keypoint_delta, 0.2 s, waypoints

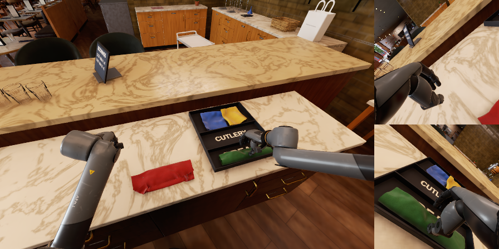R 285 588 417, 0 100 0, -29 0 96, 45, tips 17 16 124, 26 77 125, 6 78 125, -15 77 121. L -299 517 350, -2 100 3, 27 3 -96, 21, tips 17 -28 123, 25 -65 125, 6 -65 125, -14 -65 121. Base. Head 6 46. Camera 647, 0 72 70, 100 0 0

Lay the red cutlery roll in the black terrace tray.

R499485502502499496500500505t500500500i501500500m500500500r500500500 L500500501502501495500501504t500501500i500500500m500501499r501501500 B500500500 E499500
